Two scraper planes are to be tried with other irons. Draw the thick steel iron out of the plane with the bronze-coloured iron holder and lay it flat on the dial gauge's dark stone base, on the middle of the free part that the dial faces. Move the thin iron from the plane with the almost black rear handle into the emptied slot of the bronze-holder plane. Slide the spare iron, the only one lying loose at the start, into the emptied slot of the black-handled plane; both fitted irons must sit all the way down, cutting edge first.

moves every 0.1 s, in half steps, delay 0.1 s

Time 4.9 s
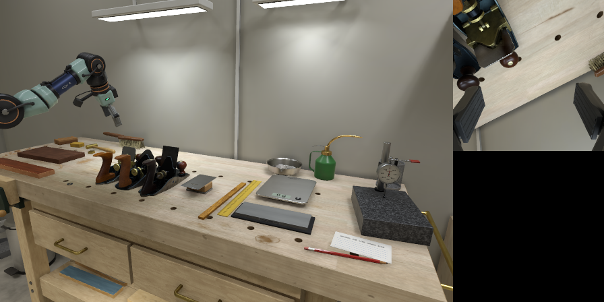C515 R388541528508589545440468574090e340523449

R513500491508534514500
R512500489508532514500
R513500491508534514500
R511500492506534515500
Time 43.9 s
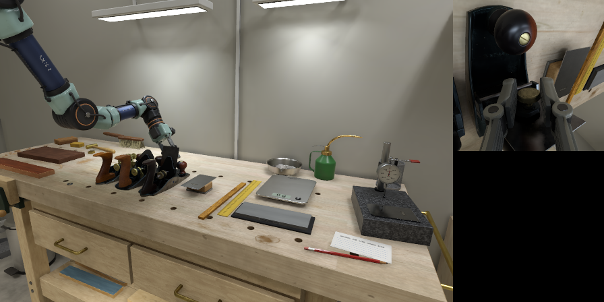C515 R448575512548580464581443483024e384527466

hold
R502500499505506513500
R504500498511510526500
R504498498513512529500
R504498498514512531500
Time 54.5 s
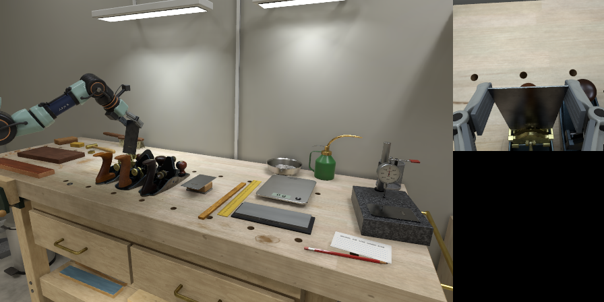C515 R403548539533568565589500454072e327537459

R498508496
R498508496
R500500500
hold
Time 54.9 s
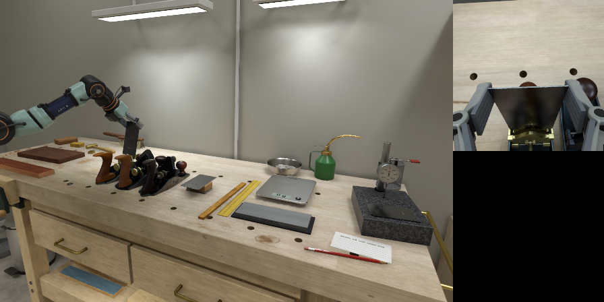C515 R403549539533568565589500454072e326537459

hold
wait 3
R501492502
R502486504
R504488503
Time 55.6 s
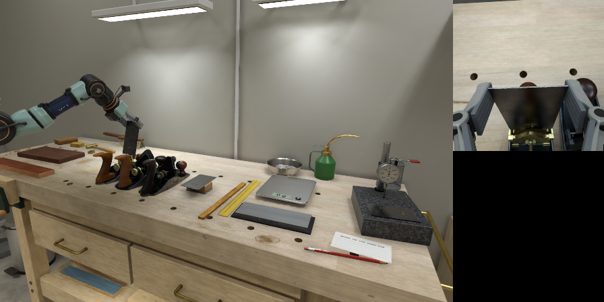C515 R403547539533568565589500454072e327537459

hold
hold
hold
R496498497
R495498496499502503500
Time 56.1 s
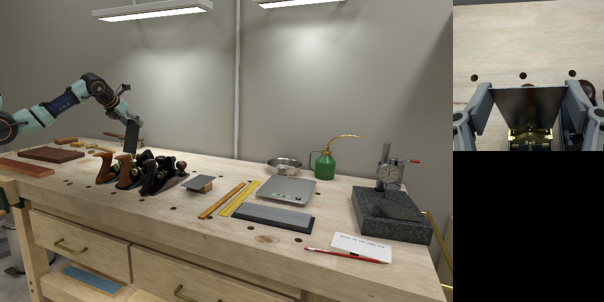C515 R403546539533568565589500454072e327537459

R495500496
R499500498500500500500
R500500500
hold
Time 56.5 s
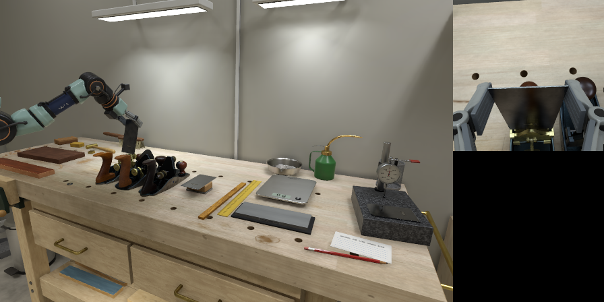C515 R402546538533569564589501454072e327537459

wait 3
R499502498
R499504498
R499506498
R499506498
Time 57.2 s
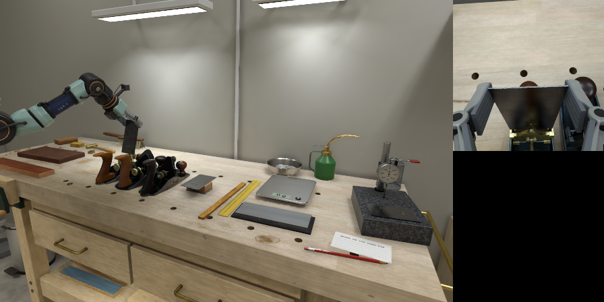C515 R402547538533569564589501454072e326537459

R498506496
R500500500
hold
hold
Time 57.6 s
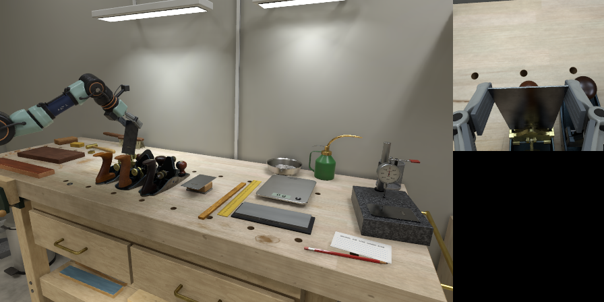C515 R402547538533569564589501454072e326537459

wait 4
R502500504
R503502505
R503502505
R501502502
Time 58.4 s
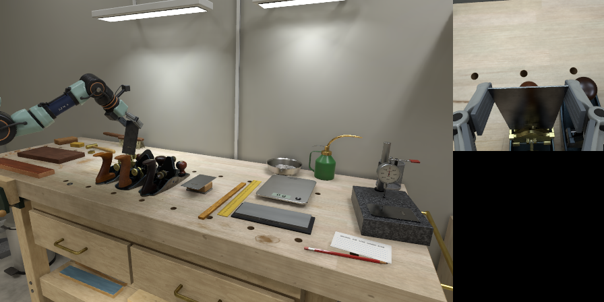C515 R403548539533569564589501454072e327537459

R500502500
R498502496
R496500493
R497502495
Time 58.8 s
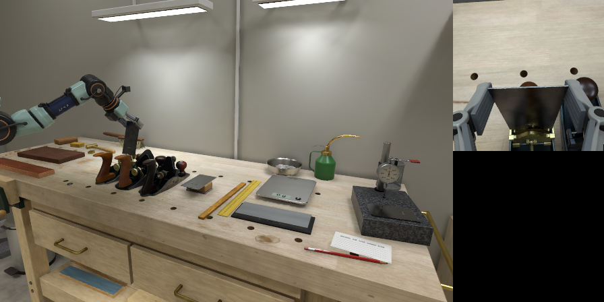C515 R402548538533569564589501454072e326537458

R498506496
R499508498
R500506500
R500504500
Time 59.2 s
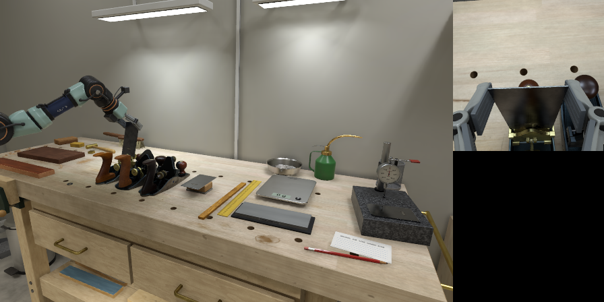C515 R402550538533569564589501454072e325537458

hold
hold
hold
R497522495
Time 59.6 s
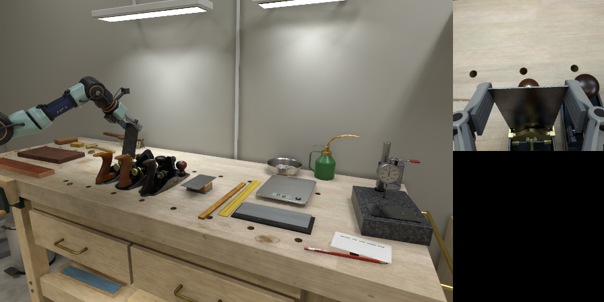C515 R402550538533569564589501454072e325537458

R493544488
R491556484
R492554486
R493548488
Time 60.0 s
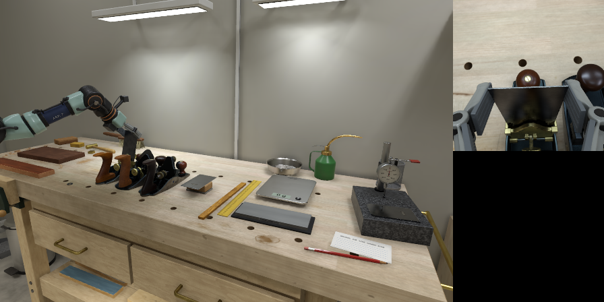C515 R401561535533569565589501454072e321538454

R493538488
R495528491
R496520493
hold
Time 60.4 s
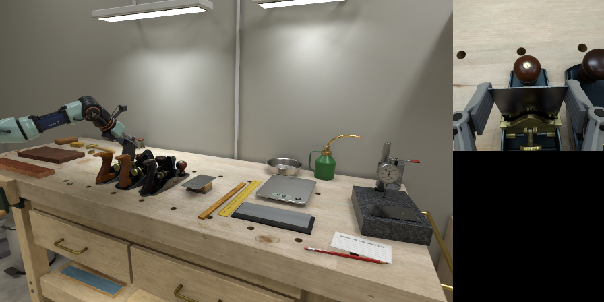C515 R400567533533569565589501454072e318538452

hold
R499500498
hold
R500500500500500500500
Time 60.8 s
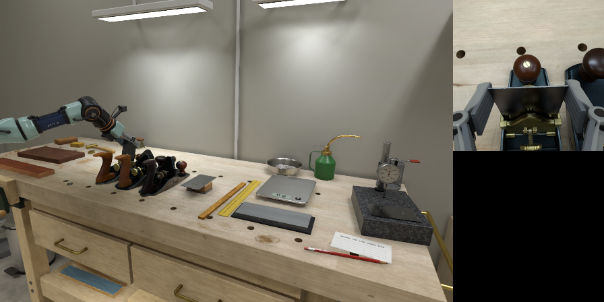C515 R400567533533569564589500454072e318538452

hold
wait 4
R500500500500500500516
hold
hold
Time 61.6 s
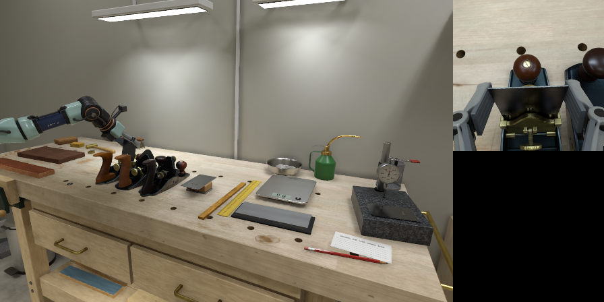C515 R400567533533569564589500454078e318538452

hold
hold
R502488504
R505470509499500503500
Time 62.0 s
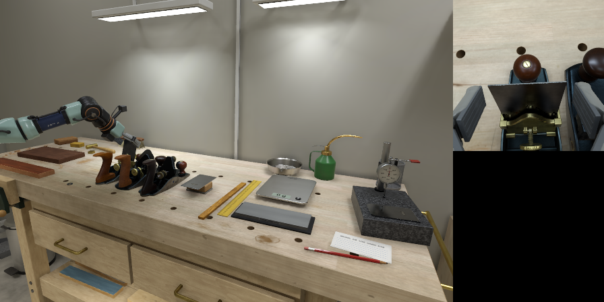C515 R400567533533569564589500454088e318538453

R502454508493498504500
R492448502486498508500
R484458495482498509500
R483474493483498507500
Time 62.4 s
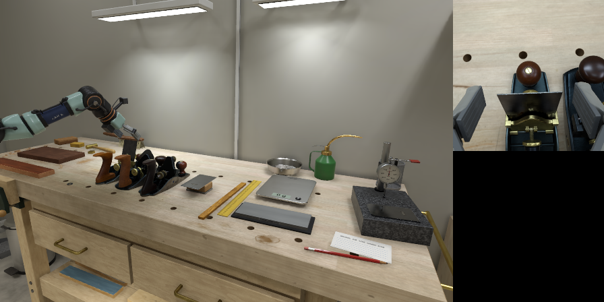C515 R399557534530574560589501454088e323538456

R487488493488498504500
hold
hold
hold
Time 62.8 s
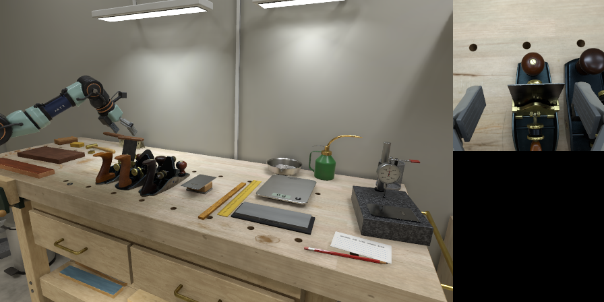C515 R397555533528579555589500455088e324538457

hold
B500499500
B500494500
B500485500
B500474500
B500463500
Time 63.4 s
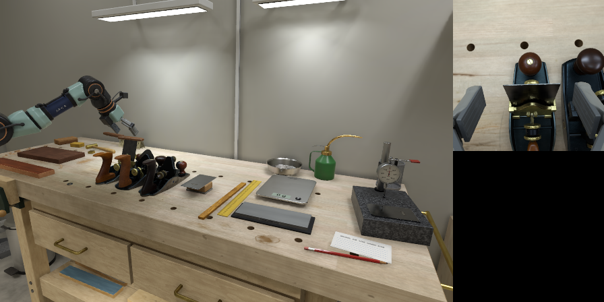C515 R400555531528579555589500455088e330538455

B500455500
B500447500
R500500500 B500442500
B500436501
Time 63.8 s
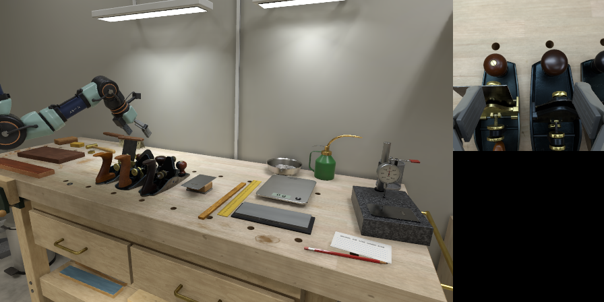C515 R418555522528579555589500455088e349538445

B500434501
B500433500
B501433500
B501436500
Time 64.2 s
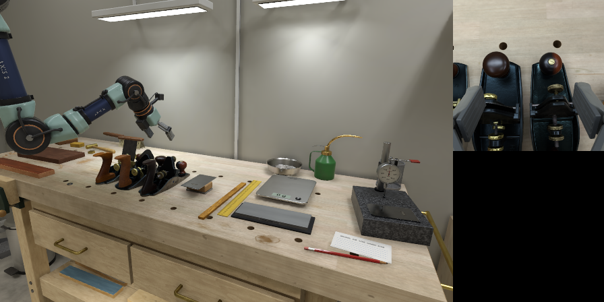C515 R445555509528579555589500455088e376538432

B500438500
B500443500
B500449501
B500458501
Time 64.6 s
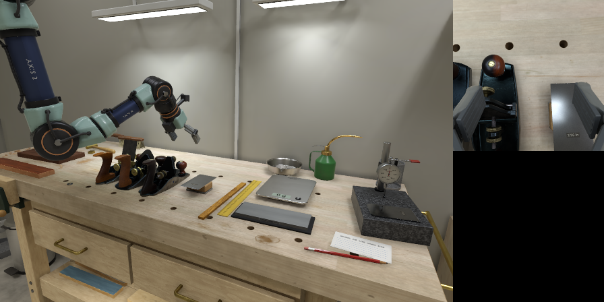C515 R469555497528579555590500455088e398538420

B500467500
B500476500
B500487500
hold
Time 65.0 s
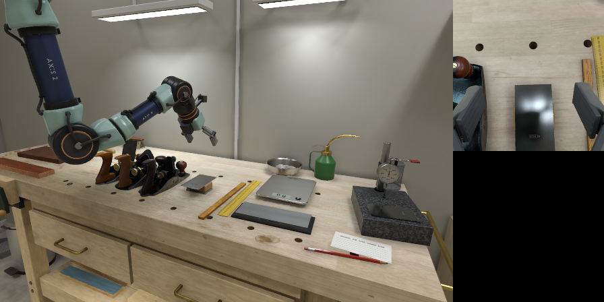C515 R480555491528579555590500456088e408538416

hold
R501508502493500504500 B500500500
R501518502484500509500
R502524504477500512500
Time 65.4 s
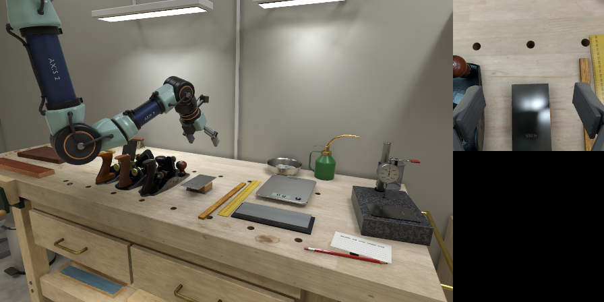C515 R480556491526581552590500456088e411537417

R500530504471500513500
R503532505467500515500
R502532504468500517500
R502532504468500517500
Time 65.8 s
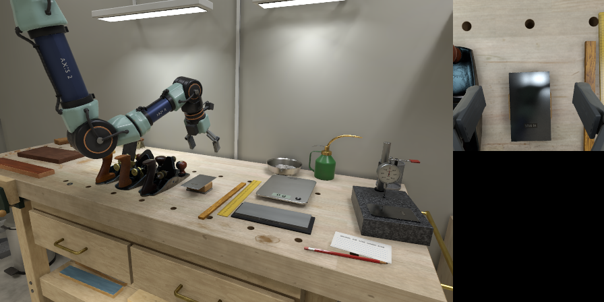C515 R481563492517593534590500456088e419535426

R502532504467500515500
R502530504467500515500
R500530504470500516500
R502530504470500516500
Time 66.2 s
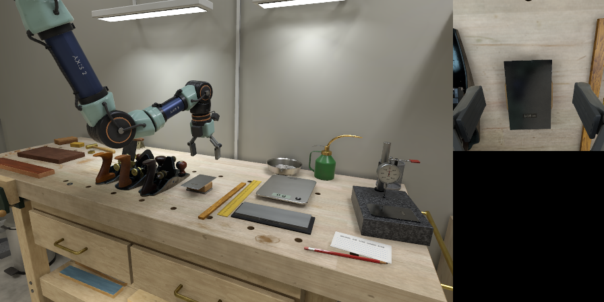C515 R481570493505599510590500456088e427530436

R501530506467500515500
R503528505469500514500
R502528504470500516500
R501524502475500513500
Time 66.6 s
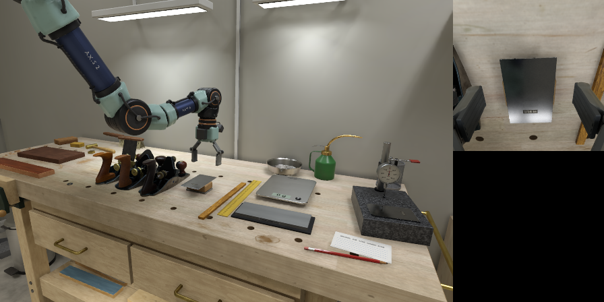C515 R482577494493599487590500456088e435522447

R502516504481500508500
R500510500488500504500
hold
hold
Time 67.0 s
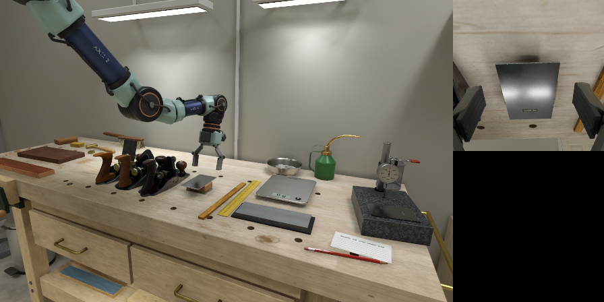C515 R482580495488596475590500455088e438518452

R499526498496500502500
R499548498491502505500
R499546498491502505500
R500530500496500502500
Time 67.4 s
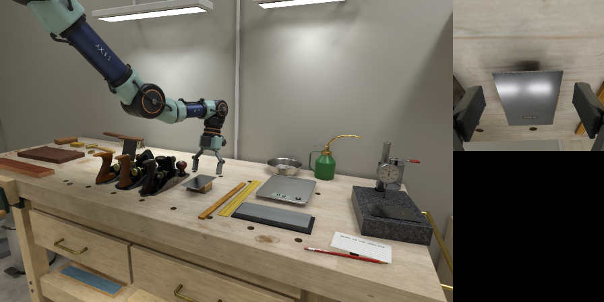C515 R482586494485594471589500455088e442513456

R498516501
hold
hold
R502500499500500500472
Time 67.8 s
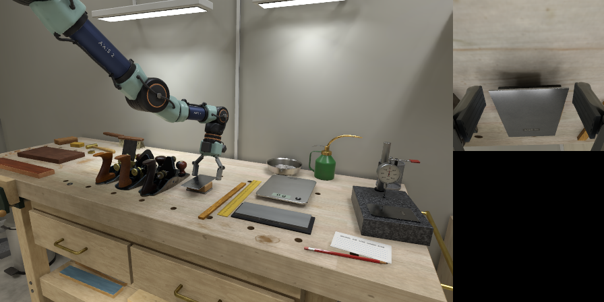C515 R481589494485594470589500455088e442512457

hold
hold
hold
hold
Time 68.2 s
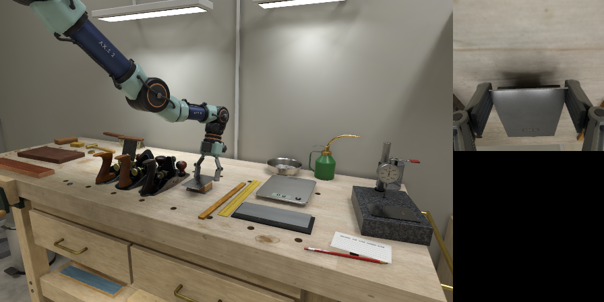C515 R482589494485594470589500455072e442512457

hold
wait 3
R498500501
hold
hold
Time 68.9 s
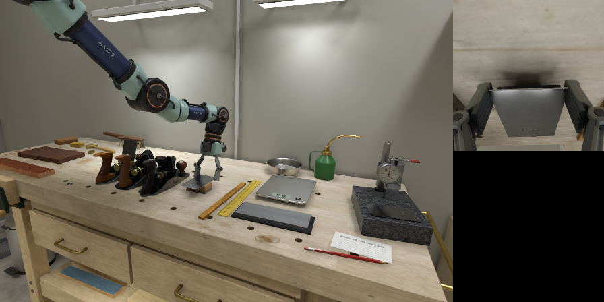C515 R481589494485594470589500455072e442512457

hold
R500484500505500497500
R501468502513500495500
R500462500522500490500
R501462502526500486500
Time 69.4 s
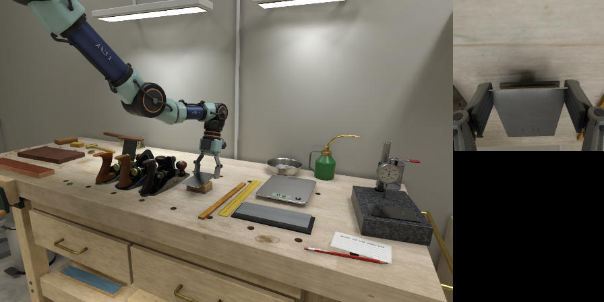C515 R482585495488597477589501455072e437520450

R500460500531500486500
R504458503534500484500
R505456502534500484500
R506454503534498484500
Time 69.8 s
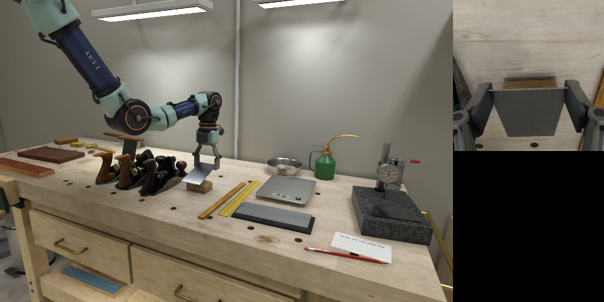C515 R482576495500600501589501455072e429528438

R509452504532498483500
R509450504533500482500
R509452504534500484500
R510452502534500484500
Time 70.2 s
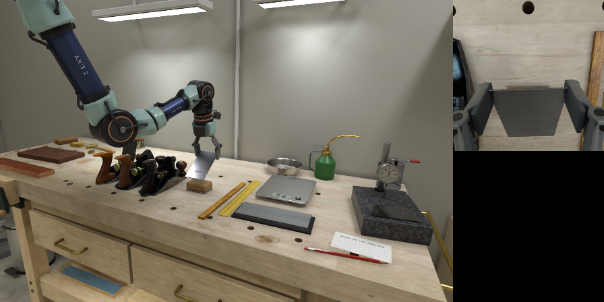C515 R484565496512596526590500456072e423533430

R510450502533500485500
R508450502533500485500
R509450504534500484500
R509450504534500484500
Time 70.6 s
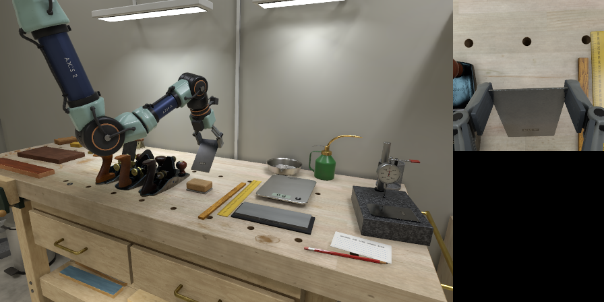C515 R486554496523584549590501456072e417536422

R511452503532498483500
R508454502530498484500
R505462502527500488500
R504472503520500491500
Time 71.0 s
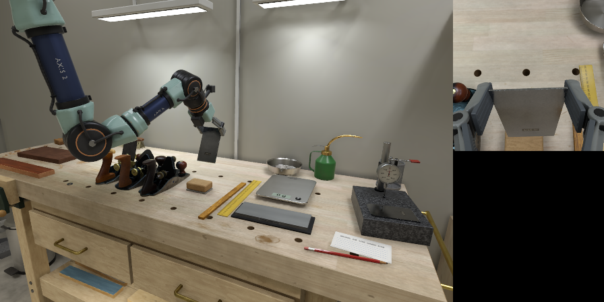C515 R488544497531567567590500457072e412537417

R503486501
hold
R500500500
hold
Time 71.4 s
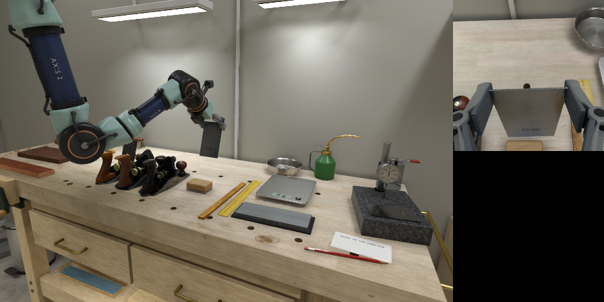C515 R488541497533562571590501457072e411537417

B500501500
B500508500
B500522500
B500537500
B500549500
